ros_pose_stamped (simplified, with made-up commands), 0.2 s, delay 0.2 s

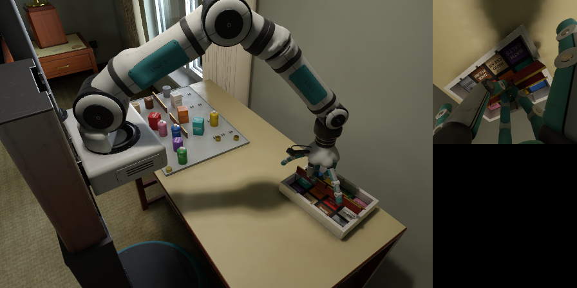R 599 -290 93, 0 -5 -100, 100 6 0, 4, tips 0 -6 146, 111 -36 130, 7 10 145, -7 10 146, -111 -36 130. Base. Camera -44 -661 799, 43 64 -64, 83 -55 0
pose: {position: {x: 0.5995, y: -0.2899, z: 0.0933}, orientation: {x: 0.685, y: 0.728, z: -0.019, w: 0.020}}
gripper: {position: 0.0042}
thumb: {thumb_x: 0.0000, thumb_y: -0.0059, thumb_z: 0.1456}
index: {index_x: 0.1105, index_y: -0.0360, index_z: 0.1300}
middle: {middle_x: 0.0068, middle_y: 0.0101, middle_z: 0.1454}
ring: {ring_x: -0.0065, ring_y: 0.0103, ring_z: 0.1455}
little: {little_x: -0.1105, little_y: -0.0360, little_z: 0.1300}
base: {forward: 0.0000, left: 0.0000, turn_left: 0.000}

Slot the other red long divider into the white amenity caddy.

pose: {position: {x: 0.6005, y: -0.2881, z: 0.0917}, orientation: {x: 0.684, y: 0.729, z: -0.019, w: 0.021}}
gripper: {position: 0.0000}
thumb: {thumb_x: 0.0000, thumb_y: 0.0060, thumb_z: 0.1385}
index: {index_x: 0.1113, index_y: -0.0363, index_z: 0.1292}
middle: {middle_x: 0.0026, middle_y: 0.0022, middle_z: 0.1406}
ring: {ring_x: -0.0019, ring_y: 0.0026, ring_z: 0.1404}
little: {little_x: -0.1113, little_y: -0.0363, little_z: 0.1292}
